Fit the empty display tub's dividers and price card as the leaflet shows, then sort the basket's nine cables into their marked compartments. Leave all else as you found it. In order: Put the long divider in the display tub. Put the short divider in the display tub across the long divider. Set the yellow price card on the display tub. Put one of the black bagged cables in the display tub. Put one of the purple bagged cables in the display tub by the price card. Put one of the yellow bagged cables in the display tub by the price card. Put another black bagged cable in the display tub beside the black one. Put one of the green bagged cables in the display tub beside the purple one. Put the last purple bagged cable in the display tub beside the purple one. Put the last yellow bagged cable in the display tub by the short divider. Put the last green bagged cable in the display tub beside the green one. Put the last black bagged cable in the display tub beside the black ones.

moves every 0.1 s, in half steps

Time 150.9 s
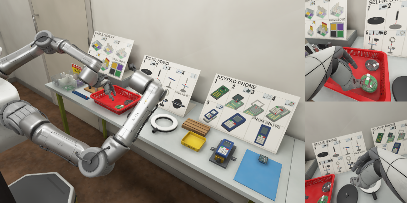C531 R501616470467571563589500546016t516535634i526567635m507567635r489543571e458641376 L450654516545589499498500400022t514476634i516423636m507453580r489457571e357581533

Le505530520
L500502500e510538518
L517520495e521542499
L535540488501502499500e533548479
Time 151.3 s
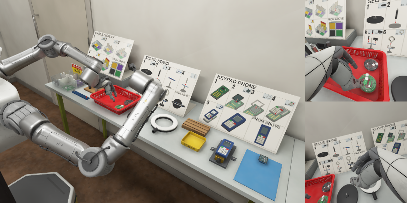C531 R500616470467571563589500546016t516535634i526567635m507567635r489543571e458641376 L452656515545589499498500400022t514476634i516423636m507453580r489457571e359587536

L547560485e543570475
L547568485e541590482
L528562492e530578490
L507548496e516554499
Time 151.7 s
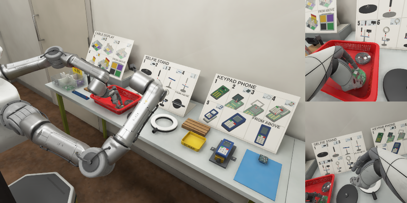C531 R501617470467571563589500546016t516535634i526567635m507567635r489543571e458641376 L461669513545590499497500400022t514476634i516423636m507453580r489457571e366602532

L497522497500500497500e507530501
L496506499
hold
hold
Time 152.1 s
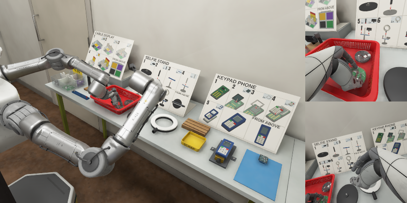C531 R500616470467571563589500546016t516535634i526567635m507567635r489543571e458641376 L460671513545589499497500400021t514475634i517423636m507453580r489457571e366605533

Lt501497500i500503500
Lt501494500i500505500
Lt501494500i500505500
Lt501495500i500506500
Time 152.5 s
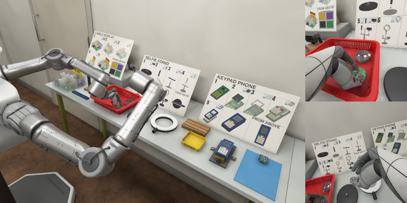C531 R500616470467571563589500546016t516535634i526567635m507567635r489543571e458641376 L460671513545589499497500400015t515471634i517427636m507453580r489457571e366605533

Lt501495500i500506500
Li500507500
Lt501495500i500508500
Lt501494500i501509499
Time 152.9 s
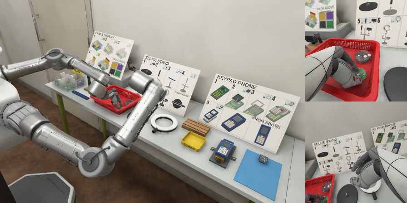C531 R500616470467571563589500546016t516535634i526567635m507567635r489543571e458641376 L460671513545589499497500400008t516467635i516432637m507453580r489457571e366605533

Lt501494500i501510499
Lt501493499i501509499
Lt501493499i501508499
Lt501493499i501509498
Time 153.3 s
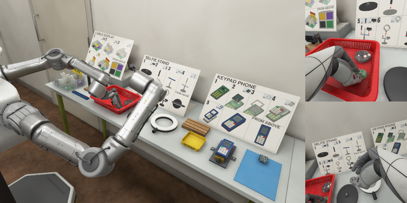C531 R501616470467571563589500546016t516535634i526567635m507567635r489543571e458641376 L460671513545589499497500400001t516463635i517439637m507453580r489457571e366605533

Lt501493499i501508498
Lt500498499i501507498
Lt501492498i501507498m500500499r500500499
Lt501486496i502513496m500500497r500500497
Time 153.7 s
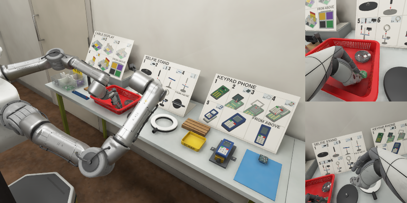C531 R501616470467571563589500546016t516535634i526567635m507567635r489543571e458641376 L460671513545589499497500400000t516462635i518443636m507453580r489457571e366605533

Lt502480493i503518493m500500496
Lt502480493i503519492r500500497
Lt502480493m500500497r500500497
Lt502481493m500500497r500500497
